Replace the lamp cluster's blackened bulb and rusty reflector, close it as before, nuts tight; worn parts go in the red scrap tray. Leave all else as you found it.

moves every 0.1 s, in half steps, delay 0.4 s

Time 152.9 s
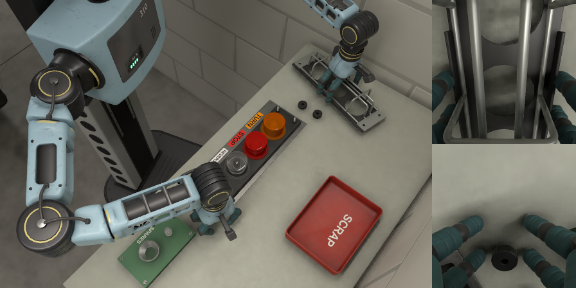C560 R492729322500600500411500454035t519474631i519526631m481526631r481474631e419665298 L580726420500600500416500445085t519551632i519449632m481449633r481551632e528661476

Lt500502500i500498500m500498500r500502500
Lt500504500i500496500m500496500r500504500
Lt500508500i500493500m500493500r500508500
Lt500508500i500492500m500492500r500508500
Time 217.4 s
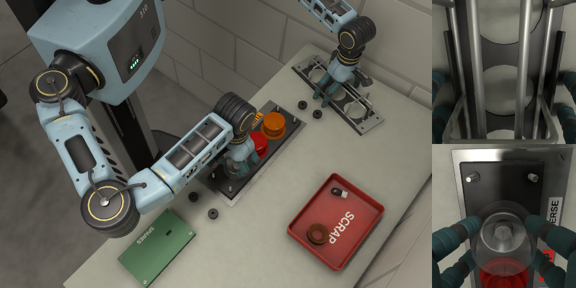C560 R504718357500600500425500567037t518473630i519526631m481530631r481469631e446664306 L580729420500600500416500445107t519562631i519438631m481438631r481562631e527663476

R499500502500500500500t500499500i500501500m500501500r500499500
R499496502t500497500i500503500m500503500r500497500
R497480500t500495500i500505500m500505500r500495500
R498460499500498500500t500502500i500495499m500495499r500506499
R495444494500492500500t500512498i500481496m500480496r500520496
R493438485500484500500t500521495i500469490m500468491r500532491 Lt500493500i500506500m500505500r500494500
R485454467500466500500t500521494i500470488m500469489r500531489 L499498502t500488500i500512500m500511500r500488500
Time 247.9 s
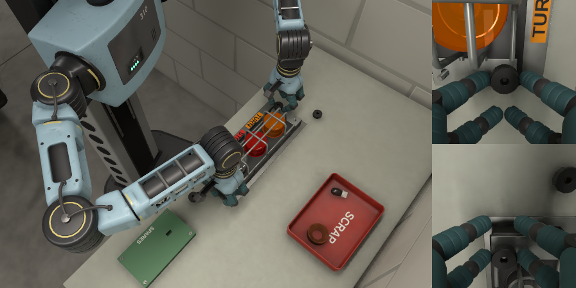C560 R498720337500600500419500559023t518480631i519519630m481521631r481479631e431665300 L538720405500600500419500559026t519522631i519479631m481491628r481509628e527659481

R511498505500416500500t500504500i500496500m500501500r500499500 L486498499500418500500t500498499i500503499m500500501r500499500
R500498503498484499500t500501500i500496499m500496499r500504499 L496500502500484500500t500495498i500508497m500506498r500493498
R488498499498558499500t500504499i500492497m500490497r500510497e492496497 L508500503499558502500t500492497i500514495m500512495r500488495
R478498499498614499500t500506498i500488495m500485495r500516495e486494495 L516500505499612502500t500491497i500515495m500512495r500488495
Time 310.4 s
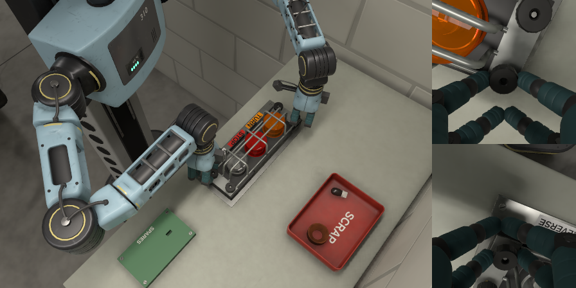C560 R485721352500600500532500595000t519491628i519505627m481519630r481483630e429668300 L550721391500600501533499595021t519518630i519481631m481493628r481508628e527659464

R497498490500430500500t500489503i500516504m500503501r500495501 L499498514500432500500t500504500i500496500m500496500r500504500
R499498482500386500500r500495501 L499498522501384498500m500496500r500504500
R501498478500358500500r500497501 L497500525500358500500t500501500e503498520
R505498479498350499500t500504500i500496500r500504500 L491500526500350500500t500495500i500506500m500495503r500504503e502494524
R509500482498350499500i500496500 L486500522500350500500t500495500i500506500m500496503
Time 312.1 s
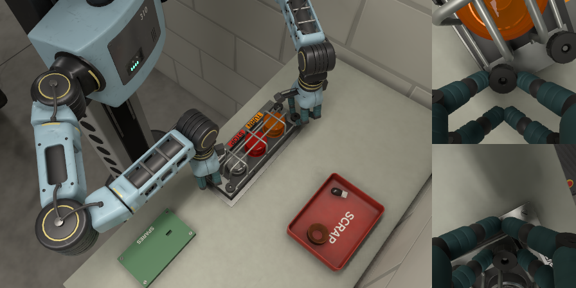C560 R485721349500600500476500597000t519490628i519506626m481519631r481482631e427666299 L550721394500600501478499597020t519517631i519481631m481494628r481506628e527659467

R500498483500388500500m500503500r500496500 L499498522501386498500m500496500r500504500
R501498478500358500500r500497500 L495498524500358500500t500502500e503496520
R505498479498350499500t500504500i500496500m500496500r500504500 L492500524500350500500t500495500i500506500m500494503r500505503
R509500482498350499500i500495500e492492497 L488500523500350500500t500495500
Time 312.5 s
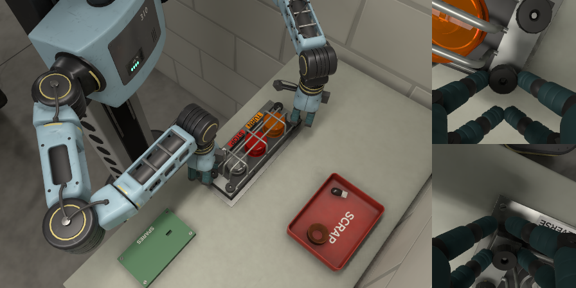C560 R485721352500600500530500595010t519485630i519511629m481520631r481481631e430668300 L550721391499600500531500595023t519519631i519479631m481493628r481508628e527659464

R509500487498376499500t500505500i500495500e498492499 L487498518500374500500t500495500
R506498492500418500500t500501500i500499500m500499500r500501500e504490501 L491498513500418500500t500498499i500505498m500501500r500499500
R500498500500484500500t500502499i500495498m500494498r500506498 L498500503500486500500t500495498i500510496m500508497r500492497
R491498508500558500500t500505498i500491496m500489496r500511496 L506500495500558500500t500492497i500516494m500513495r500487495
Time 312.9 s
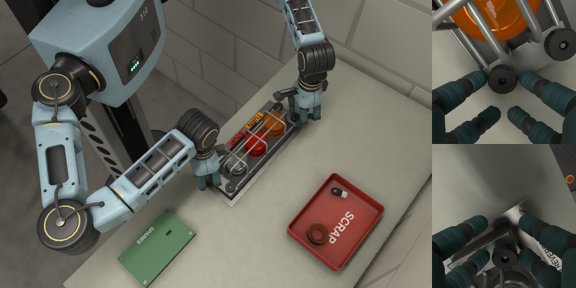C560 R485721349500600500462500593025t519479631i519521631m481522631r481478631e427667299 L550720394500600500463500593027t519520631i519478632m481488629r481512629e528659468

R488498516500612500500t500508497i500487495m500485495r500515495 L509498487500612500500m500512495r500488495
R488498523500642500500 L509498482500642500500t500490496i500516494m500509496r500492496e498498472
R491498526500650500500t500503499i500495498m500486495r500514495 L505498479499650502500r500494497
R495498526500650500500 L501498478499650502500t500490497
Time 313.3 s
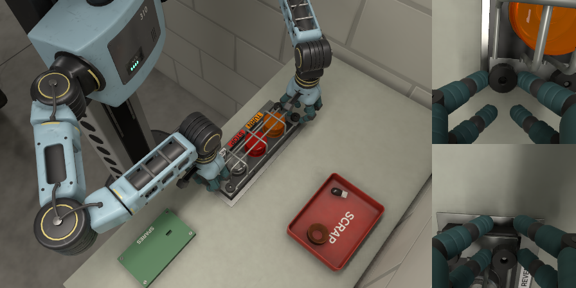C560 R487721347500600500420500560016t519483631i519516631m481520631r481481631e427665299 L549721396500600500420500561021t519518631i519480631m481487630r481513630e528659470

R499498522500626500500t500499500i500501500m500488495r500512495 L497498483499626502500t500495499i500508498m500503499r500497499
R499498514500584500500t500495501i500507502m500494498r500505498 L495498489498584499500t500501500i500501500m500499500r500500501
R499500504500516500500t500490503i500515504m500501500r500498500 L496498499498516499500t500502500i500498500m500498500r500502500
R499498492500442500500t500489502i500516504m500503500r500496500 L499498512500442500500t500504500i500496500m500496500r500504500e501496506
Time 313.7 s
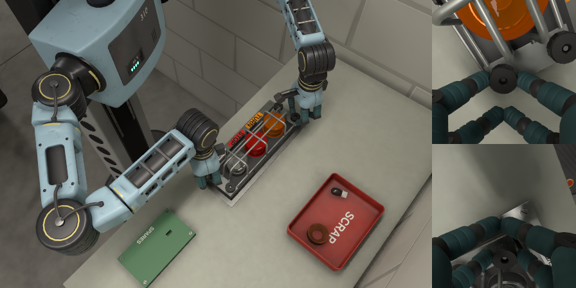C560 R485721349500600500477500597000t519490628i519505627m481519631r481482631e428667299 L550721394500600500478500597020t519517630i519481631m481494628r481506628e527659466

R499498482500386500500t500492502r500496501 L497498520500386500500t500504500m500496500r500504500e502496514
R501498478500358500500m500502500r500497500 L497498525501358498500t500502500m500495500r500505500e502494521
R505500479500350500500t500504500i500497500m500496500r500504500 L491500526501350498500t500496501i500506500m500495503r500505503e503498520
R509500482500350500500t500505500i500496500 L488500523500350500500m500496503e503496520
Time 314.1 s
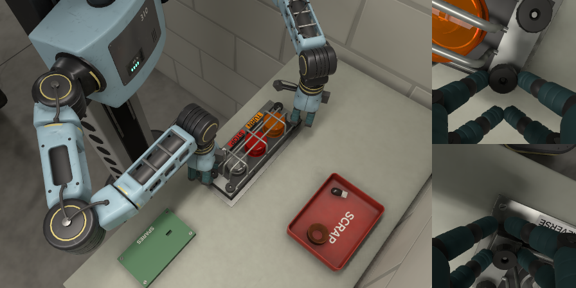C560 R485721352500600500531500595009t519485629i519511628m481520631r481481631e430668300 L550721391500600500531500595023t519519631i519480632m481492628r481507629e527660464

R511500485500374500500t500505500r500505500 L487498518500374500500t500495500i500506499r500503502e500500517
R507498490498418499500t500501500i500500501m500499500r500501500 L491498513500418500500t500498499i500505498m500501500r500499500e501498508
R500498500498486499500t500502499i500496499m500494498r500506498 L496500505500486500500t500495497i500510496m500507497r500492497
R491498508498558499500t500505498i500491497m500489496r500511496 L505500496500558500500t500491496i500516494m500513495r500487495
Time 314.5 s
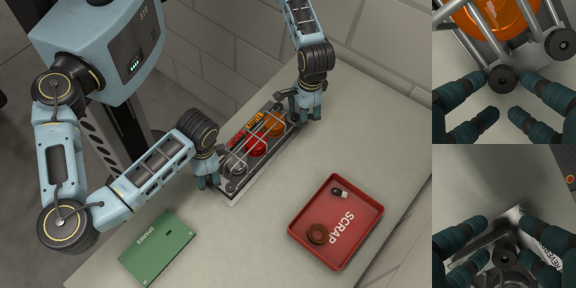C560 R485721349500600500462500593026t519479631i519521631m481522631r481478631e427667299 L550721394500600500463500593027t519521631i519478632m481487629r481512629e528659468

R487498518500612500500t500508497i500487495m500485495r500515495 L509498487500612500500m500511495r500488495
R486498522500642500500r500514495e506504502 L510498483499642502500t500491497i500517494m500508496
R491498526500650500500m500486495e513500502 L505498479499652502500
R495498526501650498500i500498499 L501498478499650502500i500516494m500505498e496498475
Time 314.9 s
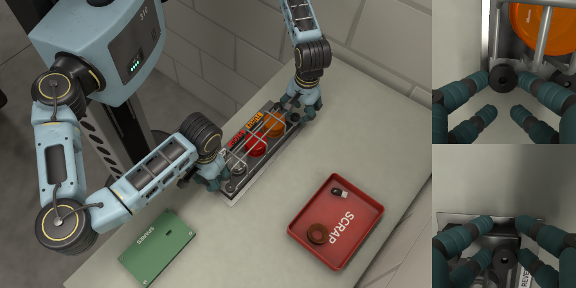C560 R487721347500600500420500560018t519483631i519517631m481520631r481481631e427666299 L549721396500600500420500561021t518518631i519480631m481487630r481513630e528659470

R499498522501626498500t500499500i500501500m500487495r500512495 L497498483500626500500t500495499i500508498m500503499r500497499
R499498514501584498500t500494502i500507503m500494498r500505498 L495496489500582500500t501500500i500499500m500500501r500499500
R500498503500516500500t500489503i500514504m500501500r500498500 L497498500500516500500t500502500i500498500m500498500r500502500
R499498492500442500500t500489502i500515504m500503500r500495500 L499498512500442500500t500504500i500496500m500496500r500504500
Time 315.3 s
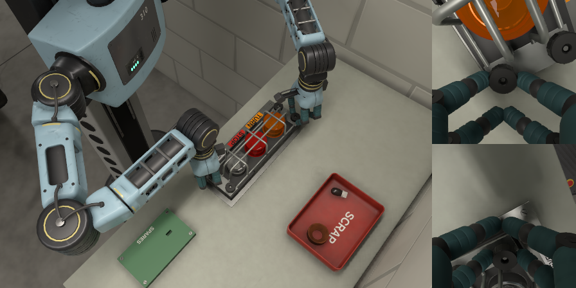C560 R485721349500600500477500597000t519490628i519506627m481519631r481482631e428667299 L550721394500600500478500597020t519517630i519481631m481494627r481506628e527660467

R499498482500386500500t500493501m500503500 L497498520500388497500t500504500r500504500
R501498478500358500500r500497500 L495498524501358498500t500502500m500497500e503496520
R505500479500350500500t500504500i500496500r500504500 L492500524500350500500t500496500i500506500m500495503r500506503e501494526
R509500482498350499500i500496500r500504500 L488500523500350500500i500506500
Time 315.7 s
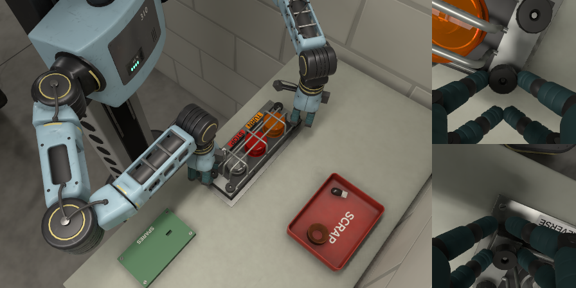C560 R485721352500600500531500595010t519485630i519511629m481520631r481482631e429667300 L550721391500600500531500595023t519519631i519479631m481492628r481507628e527659464

R509498487498376499500i500496500r500504500 L489498519500376500500t500496500i500506499
R506498492498422499500t500503500i500497500r500504500 L491498513500422500500t500499500m500500501r500500501
Rt500501500i500497499m500496499r500504499 L495498506500464500500t500496499i500509497m500506498r500493498
Rt500504498i500492497m500490497r500509497 Lt500492497i500515495m500512495r500488495
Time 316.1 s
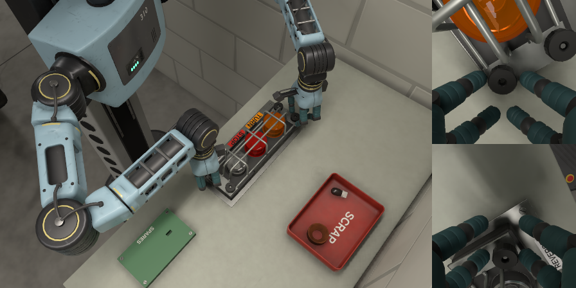C560 R485721349500600500462500593025t519479631i519521631m481523631r481478631e427667299 L550721394500600500463500593027t519521631i519477632m481488629r481511629e527659467

Rt500507497i500488495m500486496r500514495 L498498503t500491496i500516494m500512494r500487494
Rm500487496 Lt500490497i500517494m500510496r500490496
Rr500513495
hold
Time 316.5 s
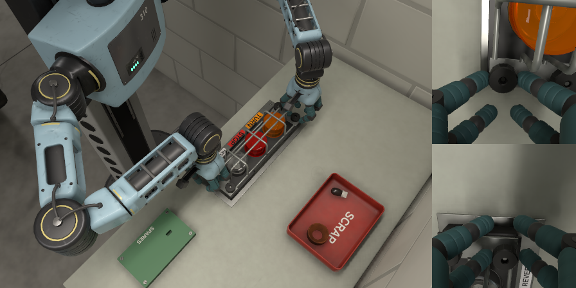C560 R487721346501600500420500560016t519484631i519516631m481522631r481481631e427666299 L549721396500600500420500560022t519518631i519480632m481487631r481513631e528659470

R498498506500516500500i500499500 L500498500500518500500
R492498511500558500500 L505498496500560500500
R488498516500602500500 L508498489500604500500e499500477
R488498523500636500500e508504503 L509498484499634502500e501498476
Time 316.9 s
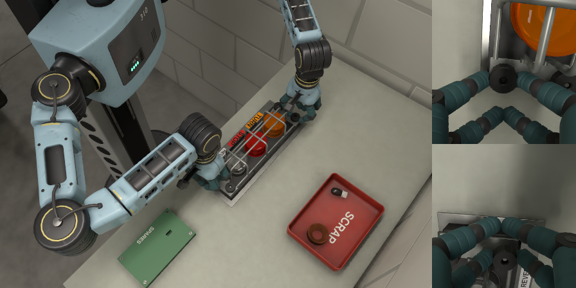C560 R487721346501600500419501559000t519490628i519505626m481519630r481482631e427666299 L549721396500600500419500559020t519517631i519481631m481494628r481506628e528659470

R491498526500650500500e512506504 L507498480499648502500e500498473
R495498526500652500500e518504506 L501498478499650502500e497500473
R499500524500634500500t500499500i500501500m500489496r500512495e518508506 L497498480498632499500t500495498i500510497m500504498r500496498
R503500517501592498500t500496501i500506502m500494498r500507497e514506505 L497498488498592499500t500499500i500502500m500501500r500499500
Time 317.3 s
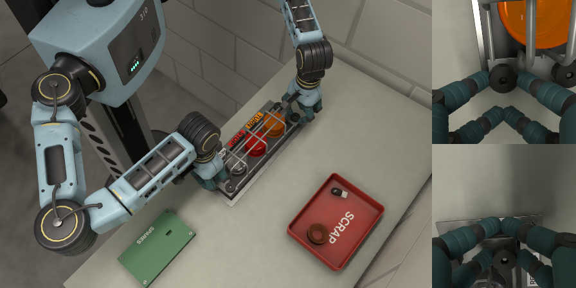C560 R486721347501600500436500577000t519490628i519505626m481519630r481483631e427666299 L549721395500600501437499578020t519517631i519481631m481494628r481506628e528659469

R502498507501532498500t500490503i500513504m500499500r500499500e506500502 L497498498500532500500t500502500i500498500m500498500r500502500
R500498493500456500500t500489503i500516504m500503501r500495501 L498498509500456500500t500504500i500496500m500496500r500504500
R500498483500398500500m500503501 L499498519500396500500t500505500i500495500m500491501r500510501
R501500478500362500500m500503501r500496501 L497500525500362500500t500504500i500497499m500489502r500512502e502500524
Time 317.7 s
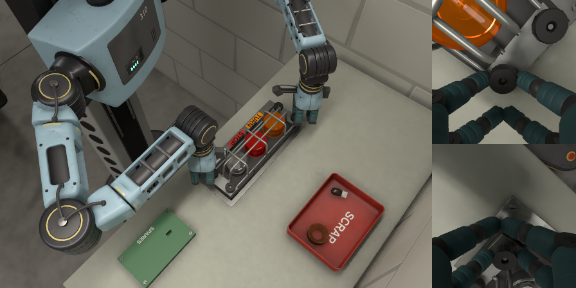C560 R485721351500600499513501599000t519490628i519505627m481519630r481483631e429667300 L551721392500600500514500599020t519517631i519481631m481494628r481506628e527659465

R505500479500352500500t500504500i500497501m500501500r500505500 L492500524500350500500t500495500i500507499m500496502r500505502e501500526
R507498480500350500500i500496500 L488500523500350500500t500495500i500506500m500499502e503494520
R509498484498368499500t500505500i500495500m500499500 L486498519500366500500t500495500i500506500e501496518
R507498490498408499500t500501500i500498499m500496499r500503499 L489498515500408500500t500499500i500503499m500501500e501500513
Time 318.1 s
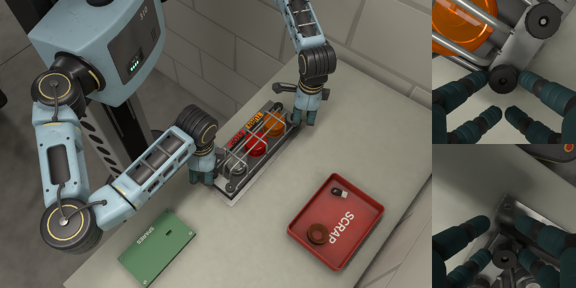C560 R485721351500600500507500600024t519479631i519519630m481521631r481479631e428667299 L550720392500600500508500600028t519521631i519477632m481489629r481510629e527659465

R503498500498468499500t500503499i500494498m500491498r500508497 L495498506500470500500t500496499i500509497m500506498r500494498e500500503
R495498511500544500500t500506497i500489496m500487496r500513495 L504500498500544500500t500492497i500514495m500511495r500489496
R487498518500604500500t500507497i500488495m500486495r500515494 L510500490500604500500t500491496i500515494m500512495r500488495
R488498523500638500500e508504503 L512498484500638500500t500490496i500517494m500510496r500490496
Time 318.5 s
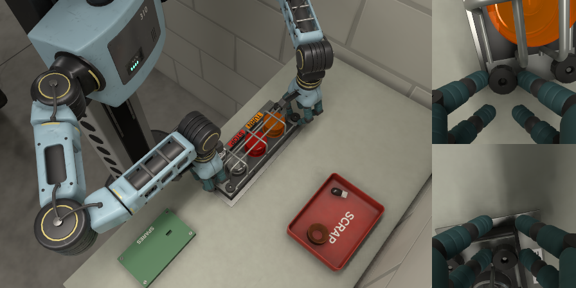C560 R486721347500600500432500573018t519483631i519517631m481522631r481481632e427666299 L549721396500600500432500573023t519518631i519479632m481484631r481516631e528659469

R491498526500650500500i500496498e514504505 L507498480500650500500
R497498528500652500500i500499500e518506506 L503498480499650502500t500490497
R499498524500636500500t500499500i500501501m500488496r500513495e520508507 L499498482499634502500t500494498i500510497m500503499r500497499
R503498517500594500500t500496501i500506502m500493498r500507497e515502503 L497498488499592502500t500499500i500502500m500501500r500499500
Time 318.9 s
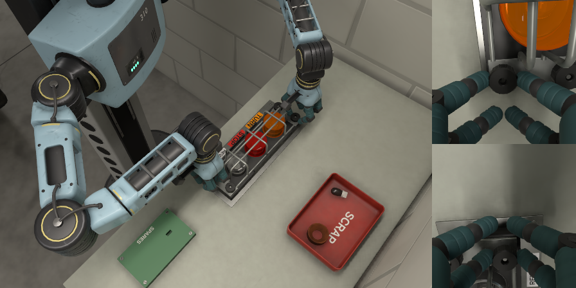C560 R486721347500600500436500577003t519488629i519508628m481519630r481482631e427667299 L549721395500600500436500577020t519517631i519481631m481493628r481507628e528659469

R502498507501534498500t500490503i500513504m500499500r500499500e506498502 L497498498498532499500t500502500i500498500m500498500r500502500
R502498494501458498500t500489503i500516504m500503501r500495500 L498498509500456500500t500504500i500496500m500496500r500504500
R500498483501398498500 L499498519501396498500t500504500m500496500r500504500
R501498478500362500500m500503500r500496500 L497498525500360500500t500502500e504494518
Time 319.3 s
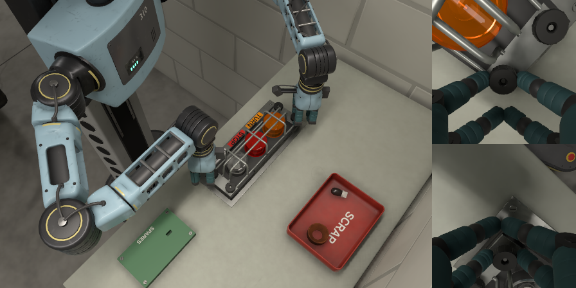C560 R484721351500600500513500599000t519490628i519505626m481519630r481483631e429667300 L550721392500600500514500599020t519517631i519481631m481494628r481506628e527659465

R504498478498350499500t500505500i500497501m500495500r500504500 L494500525500350500500t500496500i500506499m500494503r500505503
R509498482498350499500t500505500i500496500 L489498525500350500500
R511498485498368499500t500505500i500495500 L487498521500368500500i500506500
R507500490498410499500t500501500i500499500m500498499 L489498515500408500500t500499500i500503500m500499501
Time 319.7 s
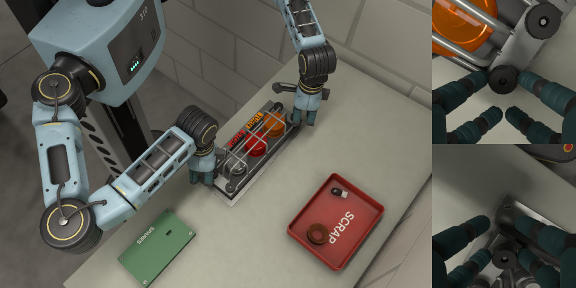C560 R485721351500600500508500600024t519479631i519519630m481521631r481479631e428667299 L550721392500600500508500600027t519521631i519478631m481491628r481510628e527660465

R501500498498470499500t500503499i500495499m500493498r500505499 L494500505500470500500t500496499i500508497m500506498r500494498
R492500507500544500500t500506498i500491497m500488496r500510497e502498501 L504500495500544500500t500493497i500514494m500512495r500488495
R487500515500602500500t500508497i500487495m500484494r500515495e503500502 L508500489500604500500t500491497i500516494m500513495r500487495
R486500519500638500500r500515494e508500503 L510498483500638500500t500491497i500516494m500510496r500490496
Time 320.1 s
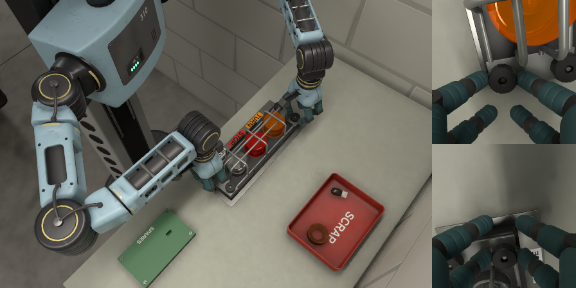C560 R486721347500600500431500573018t519483631i519518631m481520632r481481631e427666299 L549720396500600500432500573023t519518631i519480631m481485630r481514631e528659469

R491498523500650500500m500485494e512506504 L505498479500650500500m500506498
R494498525500650500500t500494503i500509504m500497500r500503500e516510505 L501498478500650500500
R498498523500634500500t500487503i500517504m500504500r500496500e518510506 L497498480500634500500t500495498i500510497m500504498r500496498
R498500516500592500500m500504500r500495500e512506504 L497498488500592500500t500499500i500502500m500501500r500499500
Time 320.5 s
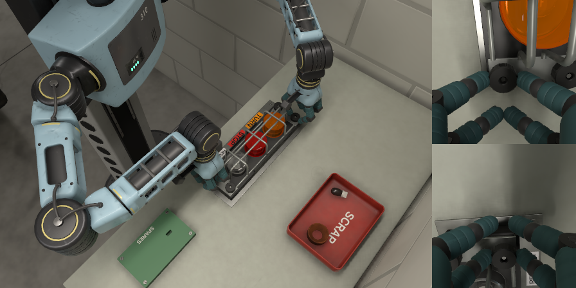C560 R486721348500600500436500577004t519489629i519510629m481518631r481482631e427666299 L550721395500600500436500577020t519517630i519481631m481493628r481506628e528659469

R498500506500532500500m500504499r500495499e504502501 L495498496500532500500t500502500i500498500m500498500r500502500
R498498493500456500500t500497500m500502500r500498500 L497498510500456500500t500504500i500496500m500496500r500504500
R499498484500396500500m500501500 L499498519498396499500t500504500m500496500r500504500
R500498480500362500500m500499500 L497498525498362499500i500497500e503498522
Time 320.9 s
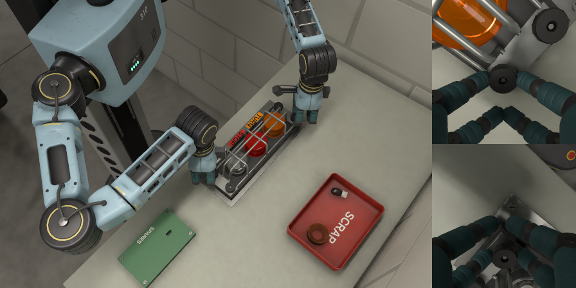C560 R485721351500600499514501599011t519485631i519512630m481520632r481481631e429667300 L551721392500600500514500599020t519517630i519481631m481494628r481506628e527659465

R505500479500350500500t500505500i500496500m500495500r500505500 L492500524500350500500t500496501i500505500m500495503r500506503e503496520
R510500480500350500500 L488500523500350500500t500496501e502494521
R510500483499366502500t500505500i500496500m500495500r500505500 L486500519500368500500t500495500
R507498490500408500500t500504500i500496500m500499500r500502500 L491498513500408500500t500498499i500503499m500501500r500499500
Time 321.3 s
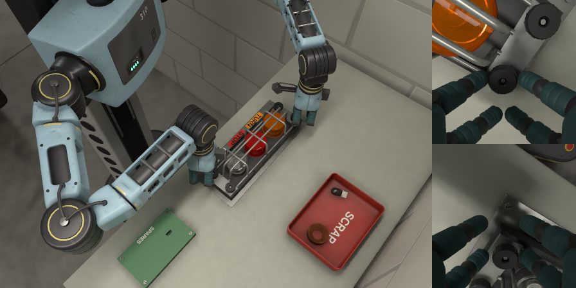C560 R485721351500600499508500600028t519478631i519522631m481523631r481477631e428667299 L550720392500600500508500600027t519521631i519478631m481490628r481509628e527660465

R501498498498468499500t500502499i500498499m500496498r500503499 L495498506500470500500t500495498i500509497m500507498r500493498
R494498508498544499500t500504498i500493498m500490497r500508497 L505498496500544500500t500492497i500514495m500512495r500487495
R488498516500604500500t500507497i500489496m500485495r500514495e504498501 L510498490500604500500t500491497i500515495m500512495r500488495
R486498522500640500500t500507498i500489496m500485495r500515495 L510498483500638500500t500490497i500516495m500510496r500490496e498498472
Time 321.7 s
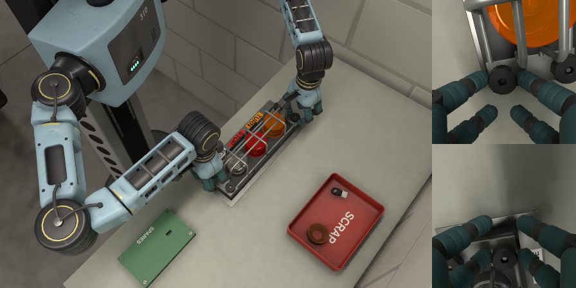C560 R486721347500600500432500573020t519483631i519519631m481520632r481481631e427666299 L549721396500600500432500573023t519518632i519479632m481486631r481514631e528659469

R489498525500650500500t500505498 L507498480500650500500m500507497r500493497e498496469
R495498526500650500500t500502499r500514495 L503498480499650502500
R498498523500632500500t500493503i500509504m500496500r500503500 L499498482499632502500i500516494
R501498516501588498500 L497498488500588500500
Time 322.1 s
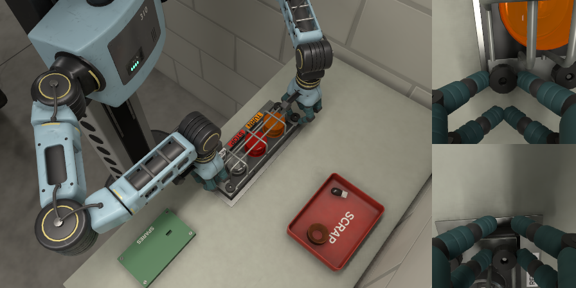C560 R486721347500600500436500577008t519488629i519512629m481518631r481482631e427666299 L549721395500600500436500577020t519517631i519481631m481494628r481506628e528659469

Rm500495500r500504500 Lt500492497i500514495m500505498r500495498
Rm500493499r500505500
R499500502500504500500i500501501m500493499r500506499
Rm500492498r500507499 Li500513495
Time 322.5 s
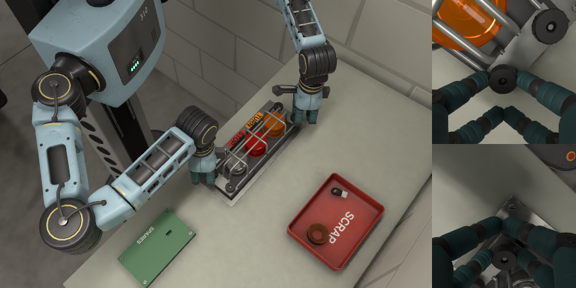C560 R485721351500600500513500599001t519490629i519507627m481519631r481482631e429667299 L551721392499600500514500599020t519517631i519481631m481494628r481506628e527659465

Rm500491498r500508498
Rt500496500i500504500m500494497r500504498 Lt500493498i500511496m500504498r500496498
R499500502500502500500t500493500i500507500m500499498r500500498 L499498502499502502500t500497499i500505498m500502499r500498499
Rm500499497r500499498 Lt500501500i500499500m500499500r500501500
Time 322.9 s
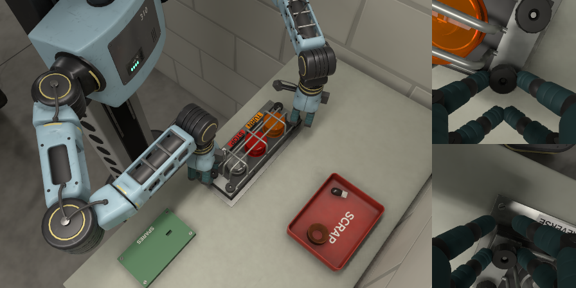C560 R485721352501600500532500595014t519485631i519515631m481519632r481481632e429667300 L550721391500600501533499594020t519517631i519481631m481494628r481506628e527660464

R499498494500466500500m500500498r500499498 L498498509500466500500t500503500i500497500m500497500r500503500
R498498486500416500500 L498498516500416500500t500505500i500496500m500495500r500505500e502498511
R500498480500374500500m500500499r500499499 L498500523501374498500t500505500i500495500m500489501r500511501e503494517
R501498478500354500500t500504500i500496500r500502501 L494500525500354500500t500496500i500504500m500494503r500506503
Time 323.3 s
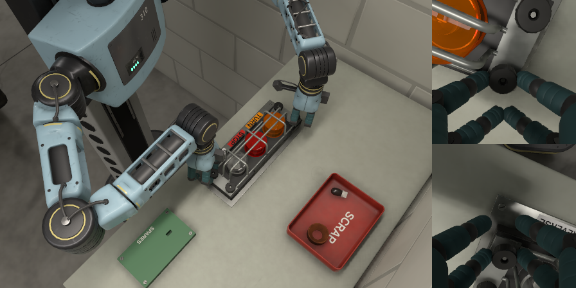C560 R485721352500600500533500594023t519480631i519519631m481520632r481481632e429667300 L550721391500600500533500594021t519518631i519480631m481493628r481507628e527660464

R505500479498350499500t500505500i500495500m500501501r500503501 L489500525500350500500t500495500
R509498482498352499500t500505500i500495500m500502501 L487498521500354500500t500495500
R509498487498386499500t500501500i500499500m500501501r500501500 L488498516500388500500t500499500i500503499m500501500r500499500
Rt500503499i500495498m500495499r500505498 L493498510500434500500t500496498i500509497m500507497r500494497
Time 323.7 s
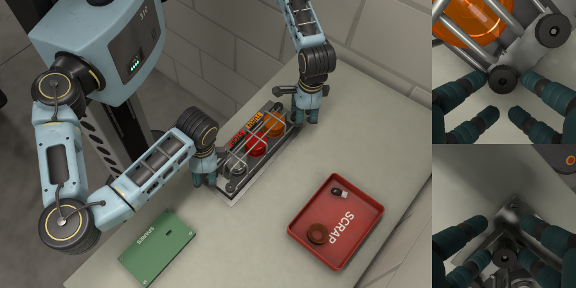C560 R485721350500600500487500599027t519478631i519522631m481521630r481480630e428667299 L550721393500600500488500599031t519523631i519476631m481486629r481514629e527659466

R496498505500508500500t500506497i500490496m500489497r500511496 L499498502500508500500t500492497i500513495m500512495r500488495e500496497
R491500513500576500500t500508497i500487495m500486496r500514495 L508498493500576500500t500491497i500515495m500512495r500488495e499494484
R486498519500624500500m500487496 L511498485500624500500t500490497i500515495m500509497r500491497e498498476
R488498523500646500500i500495498 L509498482500646500500i500515495m500506498r500494498e497498473
